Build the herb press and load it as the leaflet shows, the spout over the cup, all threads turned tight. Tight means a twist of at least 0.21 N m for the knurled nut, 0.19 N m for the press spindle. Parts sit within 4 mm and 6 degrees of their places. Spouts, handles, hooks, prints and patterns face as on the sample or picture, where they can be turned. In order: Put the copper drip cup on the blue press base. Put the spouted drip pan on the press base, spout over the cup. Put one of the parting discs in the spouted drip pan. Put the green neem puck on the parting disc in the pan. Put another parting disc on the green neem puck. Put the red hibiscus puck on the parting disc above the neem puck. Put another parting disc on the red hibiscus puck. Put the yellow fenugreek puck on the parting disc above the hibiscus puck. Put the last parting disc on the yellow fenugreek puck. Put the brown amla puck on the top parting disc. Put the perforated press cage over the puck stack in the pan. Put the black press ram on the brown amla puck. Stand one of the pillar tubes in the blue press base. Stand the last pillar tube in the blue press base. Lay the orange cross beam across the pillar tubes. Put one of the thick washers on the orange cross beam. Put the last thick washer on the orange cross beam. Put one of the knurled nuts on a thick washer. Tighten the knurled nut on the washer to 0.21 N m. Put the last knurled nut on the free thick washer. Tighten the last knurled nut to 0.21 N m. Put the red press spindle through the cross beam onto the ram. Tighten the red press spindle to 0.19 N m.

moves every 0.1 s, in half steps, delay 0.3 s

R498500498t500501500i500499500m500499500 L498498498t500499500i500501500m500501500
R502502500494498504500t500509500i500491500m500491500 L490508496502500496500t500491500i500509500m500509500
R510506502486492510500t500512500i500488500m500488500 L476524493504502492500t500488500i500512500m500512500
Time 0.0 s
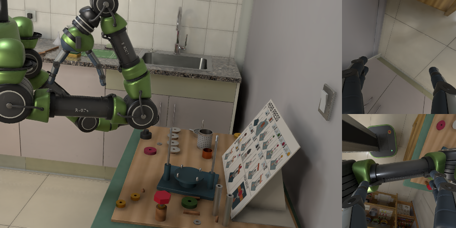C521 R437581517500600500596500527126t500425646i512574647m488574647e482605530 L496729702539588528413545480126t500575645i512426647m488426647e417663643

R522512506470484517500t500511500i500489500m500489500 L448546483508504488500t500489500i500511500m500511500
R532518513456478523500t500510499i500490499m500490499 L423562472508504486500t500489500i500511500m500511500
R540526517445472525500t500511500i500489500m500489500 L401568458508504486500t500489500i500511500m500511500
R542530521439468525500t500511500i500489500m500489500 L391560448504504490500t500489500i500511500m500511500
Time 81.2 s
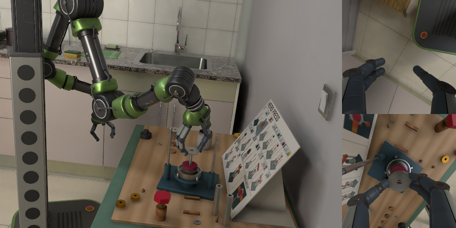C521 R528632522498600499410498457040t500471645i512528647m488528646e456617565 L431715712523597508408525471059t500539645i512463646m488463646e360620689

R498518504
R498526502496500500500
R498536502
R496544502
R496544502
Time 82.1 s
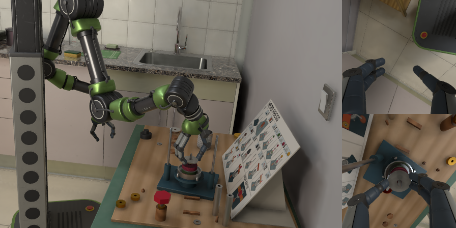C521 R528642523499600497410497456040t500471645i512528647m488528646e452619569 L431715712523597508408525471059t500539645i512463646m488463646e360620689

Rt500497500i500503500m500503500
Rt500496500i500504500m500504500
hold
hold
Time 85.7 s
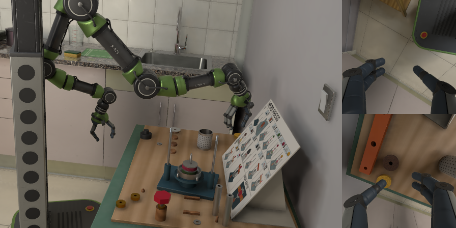C521 R587649626498600499411498454054t500464645i512535647m488535647e488600605 L431715712523597508408525471059t500539645i512463646m488463646e359620689

R508518514
hold
R498500500
hold
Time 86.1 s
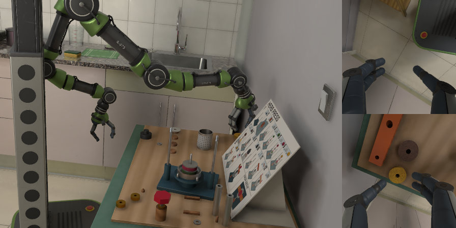C521 R592654634499600499411498454054t500464645i512535647m488535647e492595609 L431715712523597508408525471059t500539645i512463646m488463646e359620689

hold
hold
hold
R498498498
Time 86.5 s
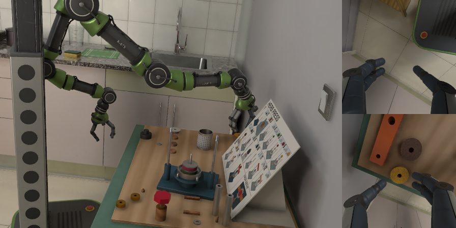C521 R592655635499600499411499454054t500464645i512535647m488535647e492595609 L431715712523597508408525471059t500539645i512463646m488463646e359620689

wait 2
R498508498
R498516498
R496530498
R496536498
R498534498
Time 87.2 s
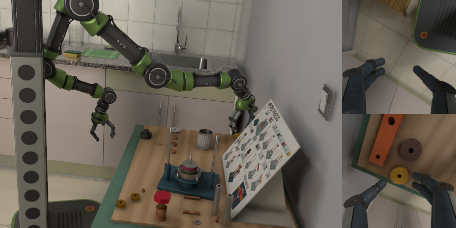C521 R592657634499600499411499454054t500464645i512535647m488535647e493595609 L431715712523597508408525471059t500539645i512463646m488463646e359620689

R498524498
R498512500
R498504500502500500500
hold
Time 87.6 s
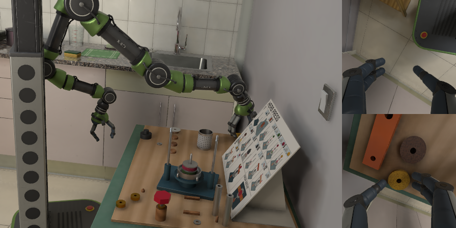C521 R592663634499600499411499454054t500464645i512535647m488535647e493594609 L431715712523597508408525471059t500539645i512463646m488463646e359620689

Rt500504500i500496500m500496500
Rt500505500i500495500m500495500
R498498500t500505500i500495500m500495500
Rt500505500i500495500m500495500
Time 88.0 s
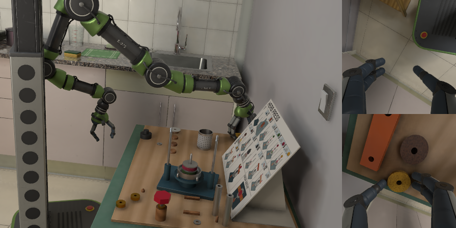C521 R592663634499600500411499454053t500465645i512535647m488534647e493594609 L431715712523597508408525471059t500539645i512463646m488463646e359620689

Rt500505500i500495500m500495500
Rt500499500i500495500m500499500
Rt500502500i500499500m500498500
Rt500506499i500497499m500496499
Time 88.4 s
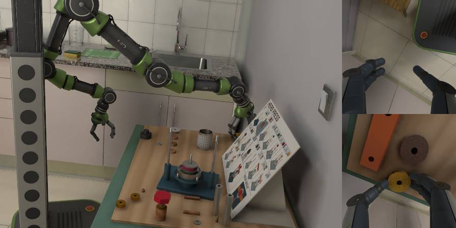C521 R592663634499600500411499454043t500469646i512529647m488530647e493594609 L431715712523597508408525471059t500539645i512463646m488463646e359620689

Rt500510498i500495499m500494499
Rt500510497i500494498m500493498
Ri500492498m500492498
Rt500509498
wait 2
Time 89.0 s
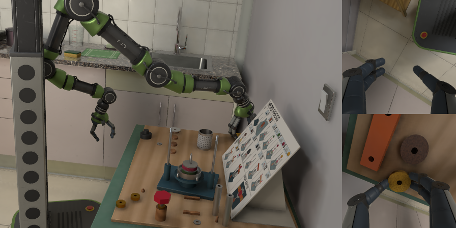C521 R592663634499600500411499454041t500471645i512529647m488530647e493594609 L431715712523597508408525471059t500539645i512463646m488463646e359620689

R498482500
R494466494
R483452474
R467450449
R452452423500502502500
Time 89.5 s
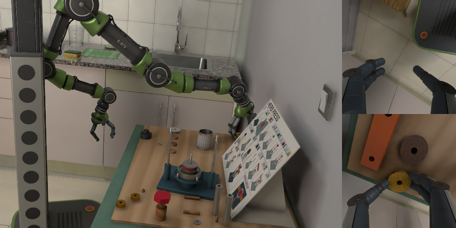C521 R592661634499600500411499454041t500471645i512528647m488529647e493595608 L431715712523597508408525471059t500539645i512463646m488463646e359620689

R442456405
R436460393
R434462389
R432464389
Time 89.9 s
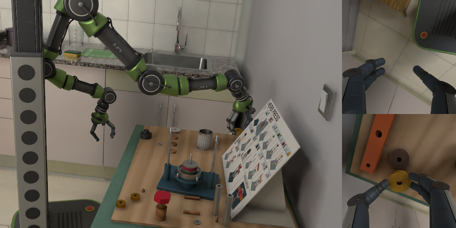C521 R585653623499600500411499455041t500471645i512528647m488529647e485604603 L431715712523597508408525471059t500539645i512463646m488463646e359620689

R432466389
R432468389
R432468389498502500500
R432468389
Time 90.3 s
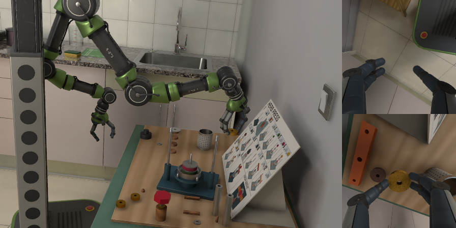C521 R574647603499600500411499455041t500471645i512528647m488529647e475612594 L431715712523597508408525471059t500539645i512463646m488463646e359620689

R432466389
R434466391
R434466391
R434468391
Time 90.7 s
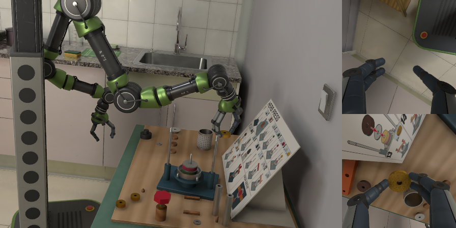C521 R563641583499600500410499455041t500471645i512528647m488529647e468616587 L431715712523597508408525471059t500539645i512463646m488463646e360620689

R432468389500502502500
R432466389
R432466389
R432468391
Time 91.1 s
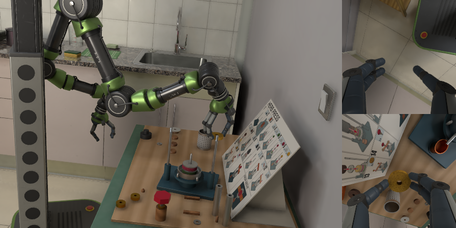C521 R552636564499600500410499456041t500471645i512528647m488529647e463618580 L431715712523597508408525471059t500539645i512463646m488463646e360620689

R432470391
R434472391
R436476395
R442486407
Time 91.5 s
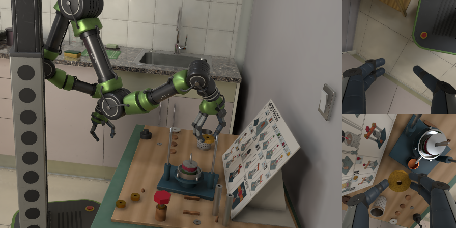C521 R540630544499600500410499456041t500471645i512528647m488529647e460617573 L431715712523597508408525471059t500539645i512463646m488463646e360620689

R450496423
R463508445
R477516468
R488514486
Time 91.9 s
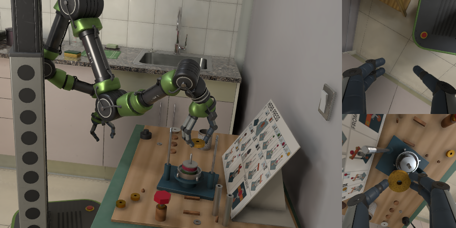C521 R531628527499600500410499456041t500471645i512528647m488529647e458616566 L431715712523597508408525471059t500539645i512463646m488463646e360620689

hold
hold
hold
hold
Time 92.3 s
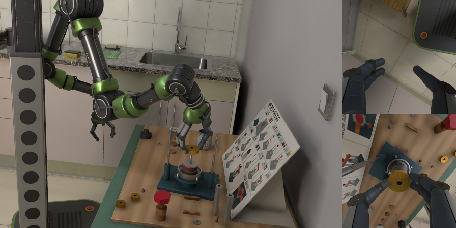C521 R528630522499600500410499456041t500471645i512528647m488529647e456616564 L431715712523597508408525471059t500539645i512463646m488463646e360620689

hold
hold
R498498504
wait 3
R496504502500502500500
R496512500
